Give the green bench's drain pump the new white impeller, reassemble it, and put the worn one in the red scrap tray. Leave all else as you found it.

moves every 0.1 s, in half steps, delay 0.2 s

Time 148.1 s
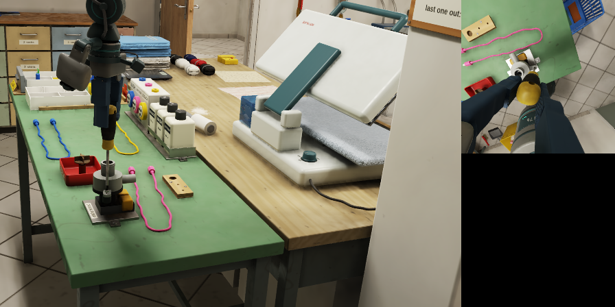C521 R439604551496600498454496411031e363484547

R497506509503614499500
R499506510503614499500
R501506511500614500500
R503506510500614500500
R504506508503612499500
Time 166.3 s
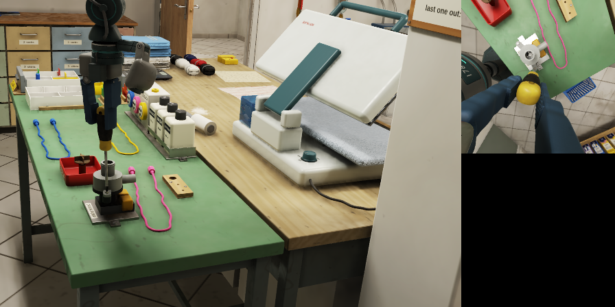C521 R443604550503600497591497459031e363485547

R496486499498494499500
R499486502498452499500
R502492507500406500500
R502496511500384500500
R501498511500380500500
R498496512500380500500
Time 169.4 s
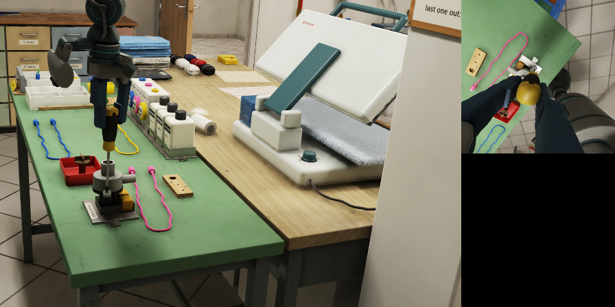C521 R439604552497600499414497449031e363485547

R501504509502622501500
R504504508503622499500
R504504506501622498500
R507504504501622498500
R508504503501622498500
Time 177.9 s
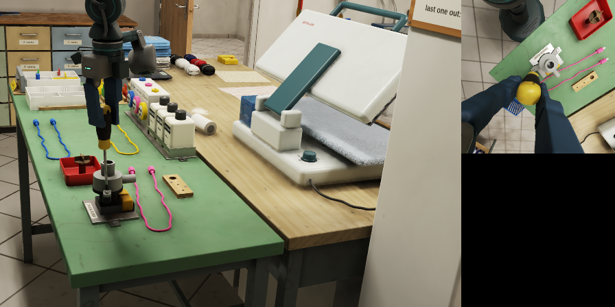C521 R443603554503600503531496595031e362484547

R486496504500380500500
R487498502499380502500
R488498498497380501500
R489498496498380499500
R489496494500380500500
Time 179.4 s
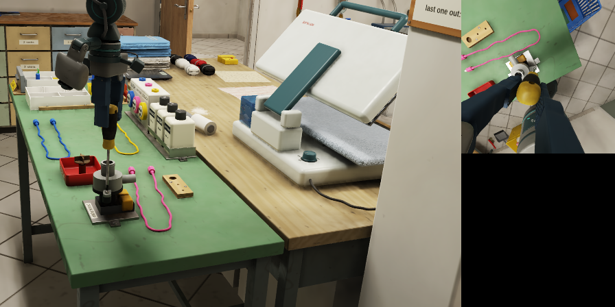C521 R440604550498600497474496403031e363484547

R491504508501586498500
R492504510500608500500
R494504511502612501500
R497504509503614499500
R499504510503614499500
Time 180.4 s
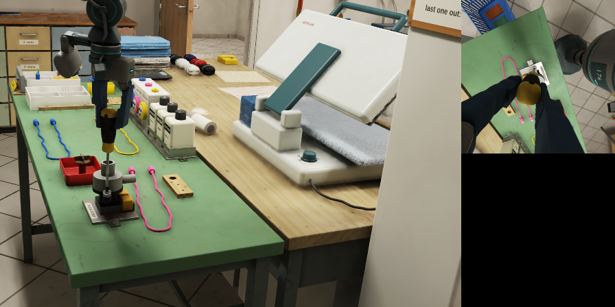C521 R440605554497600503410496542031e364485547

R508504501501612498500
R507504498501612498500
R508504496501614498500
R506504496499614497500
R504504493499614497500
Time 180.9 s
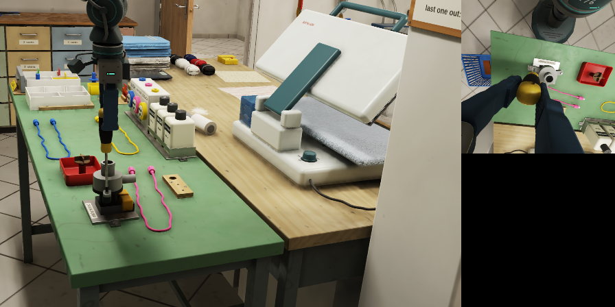C521 R442605555500600504490496599031e364485547

R503504492499614497500
R503504491501614498500
R501504490500614500500
R499504489500608500500
R498504493498570499500
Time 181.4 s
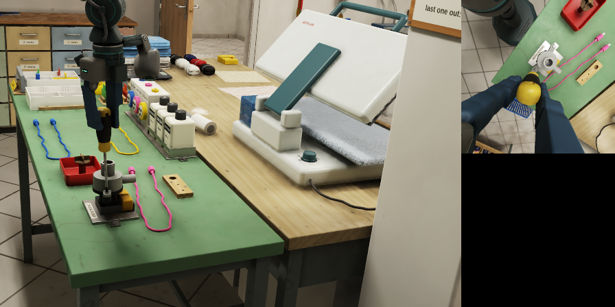C521 R444605553504600502580496560031e364485547

hold
R496504499498508499500
hold
R496502499
R496492499
R496482499498496499500
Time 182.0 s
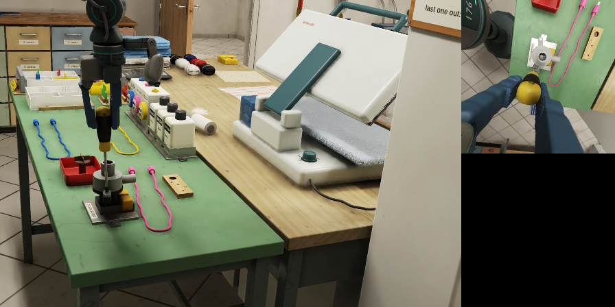C521 R444605552504600500594496535031e364485547

R490478503498460499500
R484484509498416499500
R477494513500394500500
R470494513501392503500
R461492514499392502500
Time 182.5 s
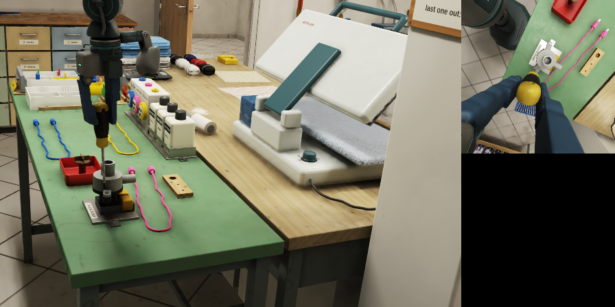C521 R441602554504600501565496576031e360484547

R457492515500390500500
R454492518500390500500
R456492519499392502500
R458492519499390502500
R461494521499390502500
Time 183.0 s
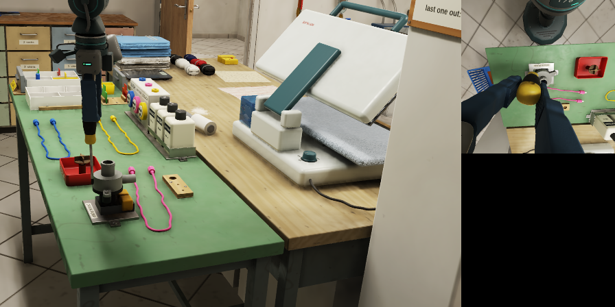C521 R431601558501600504470497595031e352482547

R467494523500390500500
R475496525500392500500
R483498526500392500500
R491500527499390502500
R497500527499390502500
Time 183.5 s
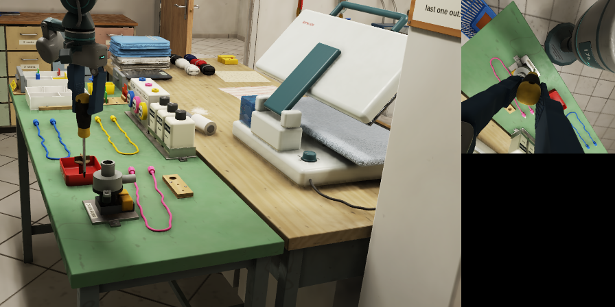C521 R424600564498600503403497525031e348481547

R504500525500392500500
R509500524501392498500
R514500522501390498500
R516502520498390499500
R518502517498392499500
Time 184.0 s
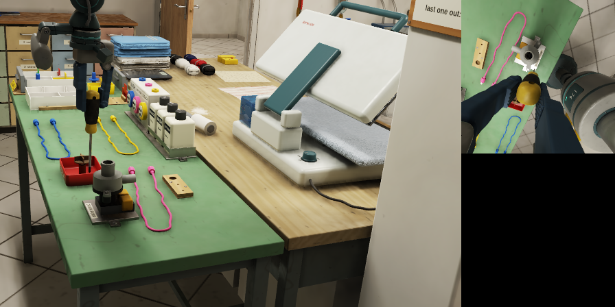C521 R425601571496600499428497431031e352482550

R515500511501392498500
R513498504501398498500
R506500502501436498500
R500506500
R498512499500496500500
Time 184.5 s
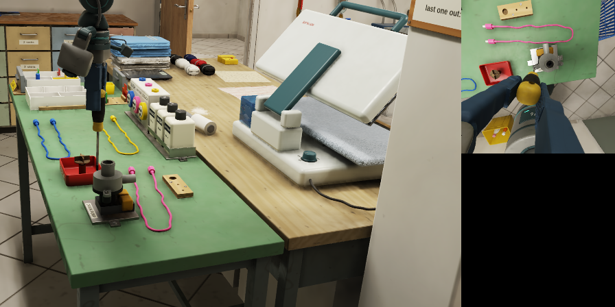C521 R430602574499600497507497400031e355483552

R496514499500506500500
R495508503500546500500
R490504505500588500500
R491504508502610501500
R491504508502614501500
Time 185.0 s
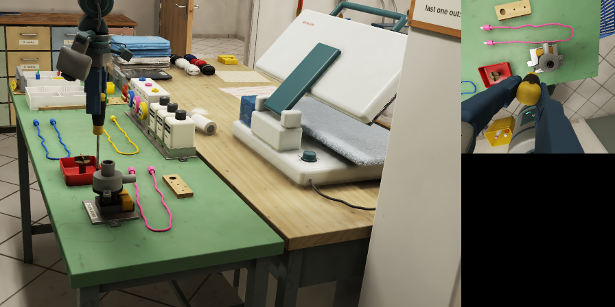C521 R429604574498600497477496403031e357483552

R493504508502614501500
R495504509503614499500
R497504508503614499500
R499504508502614501500
R501504509502612501500
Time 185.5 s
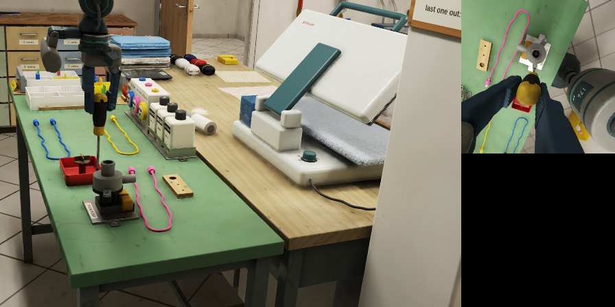C521 R428604576496600500404497471031e357483552

R504504508500612500500
R504504506501614498500
R505504504501614498500
R506504502501614498500
R508504501501614498500
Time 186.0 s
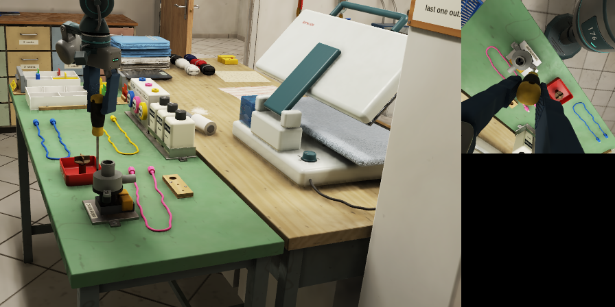C521 R429604578498600503426496567031e357483552

R507504498503614499500
R508504496503614499500
R506504494500614500500
R506504494500614500500
R503504491500614500500
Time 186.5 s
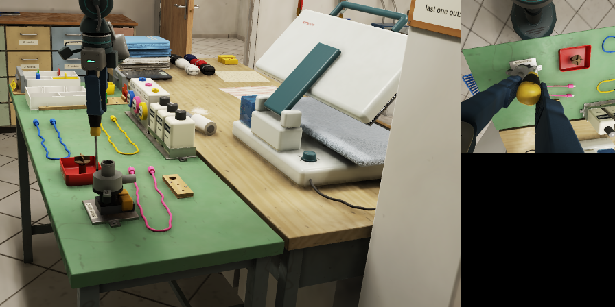C521 R432604578502600503521496598031e357483552

R501504490501614498500
R499504489501614498500
R498504489500614500500
R495504490500614500500
R494504492500606500500
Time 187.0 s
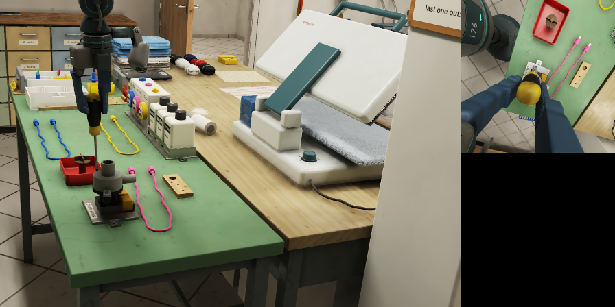C521 R433604576504600500595496531031e357483552

R496504494500566500500
R497504497500526500500
hold
hold
R496494499
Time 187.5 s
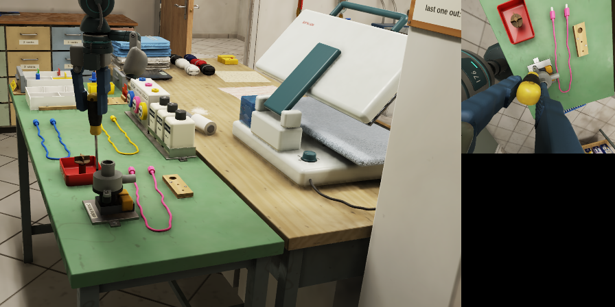C521 R432604575503600498598496481031e357483552

R496486499500492500500
R499486504500450500500
R500492506500406500500
R499498510500384500500
R499498510500382500500
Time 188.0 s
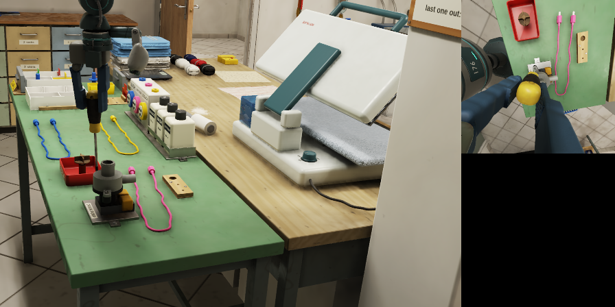C521 R433602575504600499599496517031e356483552

R495498509500380500500
R493496508500380500500
R489498507500380500500
R489498507500380500500
R488498504500380500500
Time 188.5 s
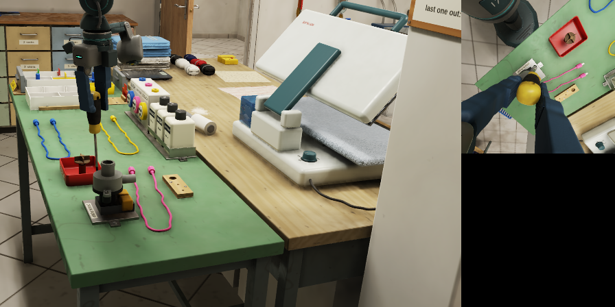C521 R432603578503600503529496596031e355483552

R489496502500380500500
R488496498500380500500
R489498496499380502500
R489498494497380501500
R490498492498380499500
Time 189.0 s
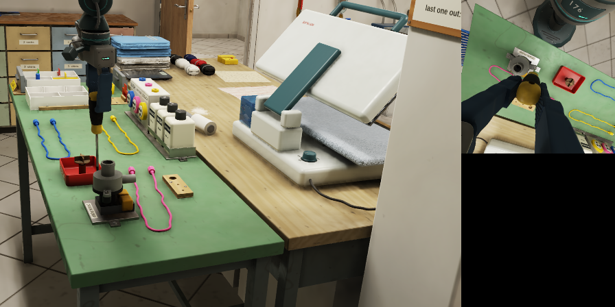C521 R429602578498600504427496568031e356483552

R491498490500380500500
R493498489500380500500
R497498490498380499500
R497498490498380499500
R499498489498380499500
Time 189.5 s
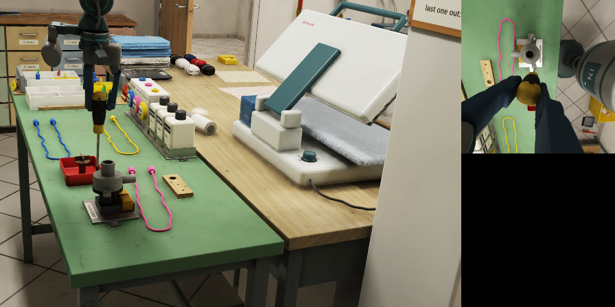C521 R428603576496600500407496465031e356483552

R503498491498380499500
R505498491500380500500
R504498493500388500500
R503506497501430498500
R498512499499482497500
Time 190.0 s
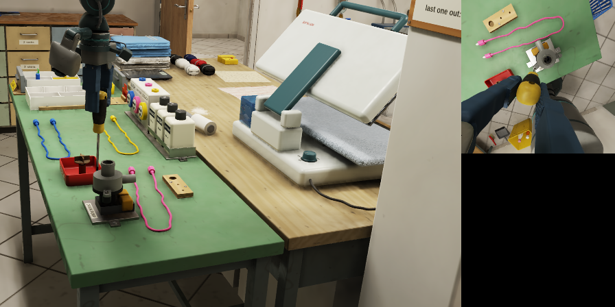C521 R429603574498600497488496401031e356483552

R493510502500544500500
R492504504500594500500
R492504506502618501500
R493504508500622500500
R495504509500622500500
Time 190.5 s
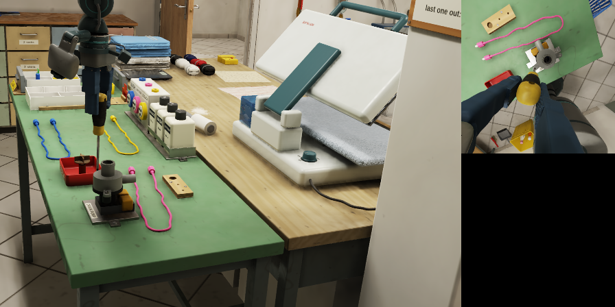C521 R428604574497600498446496416031e357483552

R497504509501622498500
R499504508501622498500
R501504509503622499500
R504504508503624499500
R504504506501624498500
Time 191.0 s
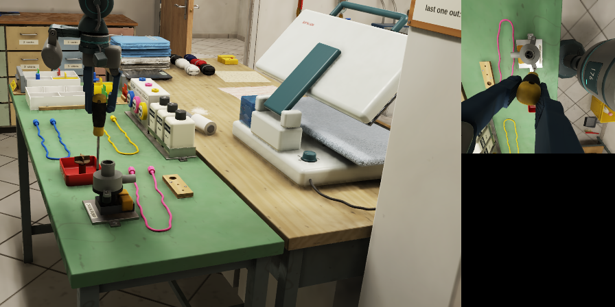C521 R428604577497600502401496511031e357483552

R507504504501622498500
R508504503501622498500
R509504499503622499500
R510504497503622499500
R508504496500622500500
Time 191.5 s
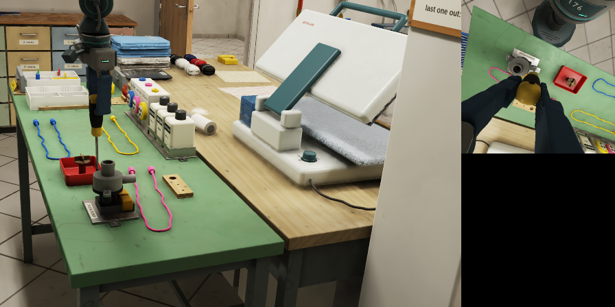C521 R430604579500600504466496594031e357483552

R506504494500622500500
R505504491501622498500
R501504490501624498500
R499504489501624498500
R499504489500622500500
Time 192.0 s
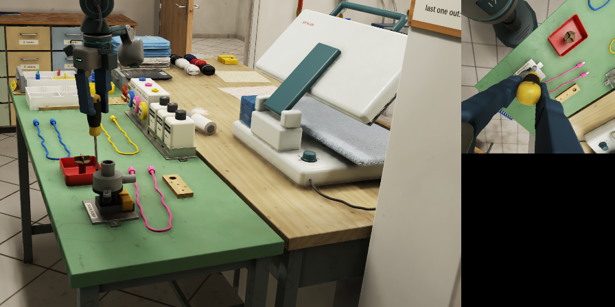C521 R433604577504600502569496572031e357483552

R498504489500622500500
R495504490500614500500
R494504492500574500500
hold
hold
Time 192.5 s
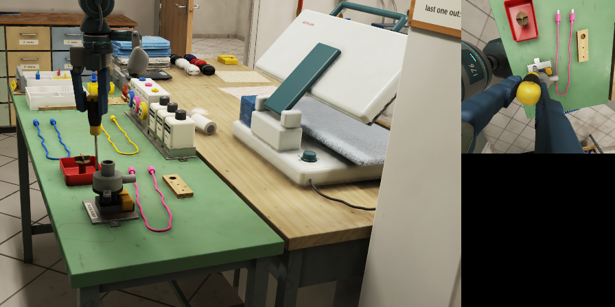C521 R432604575503600498599496483031e357483552

hold
R496494499
R496486499500494500500
R499486504500452500500
R499492508498406499500
R501498511500384500500
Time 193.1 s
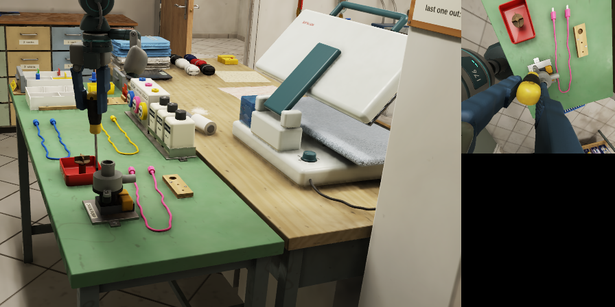C521 R432603575503600499600497496031e356483552

R497498509500380500500
R495498509502380501500
R493496508500380500500
R491496508500380500500
R489498507500380500500
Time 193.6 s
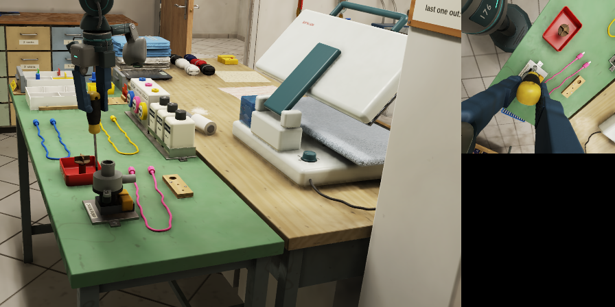C521 R432603577503600502549496587031e356483552

R488498504500380500500
R487498500500380500500
R488498498500380500500
R489498496500380500500
R489498494497380501500
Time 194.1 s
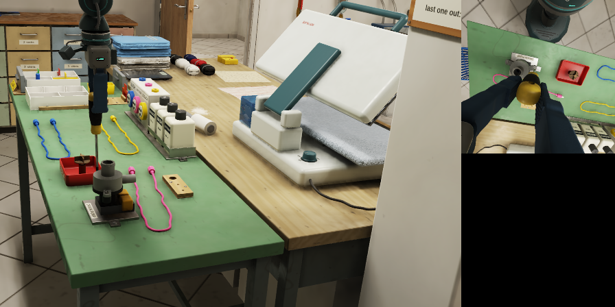C521 R430603578500600504444496583031e356483552

R490498492497380501500
R492498493498380499500
R492496491500380500500
R495496490500380500500
R498498489498380499500
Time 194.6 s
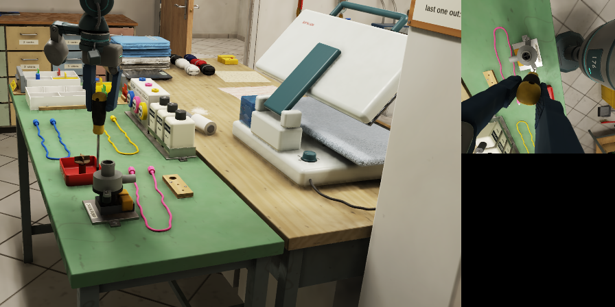C521 R428603577496600501401496486031e356483552

R502498488498380499500
R503498491498380499500
R505498491498380499500
R504500493498388499500
R501506496500430500500
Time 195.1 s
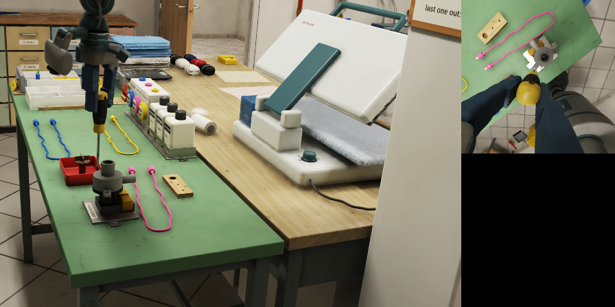C521 R429603574497600497469496405031e356483552

R498512499501482498500
R495508503501544498500
R492504504500594500500
R491504508502618501500
R493504508502622501500
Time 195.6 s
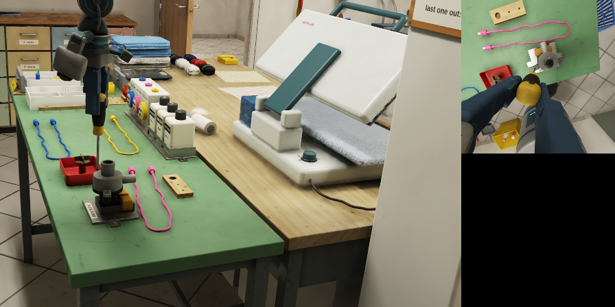C521 R429604574498600497466496406031e357483552

R495504509502622501500
R497504509502622501500
R499504510501624498500
R501504511501624498500
R504504508501622498500
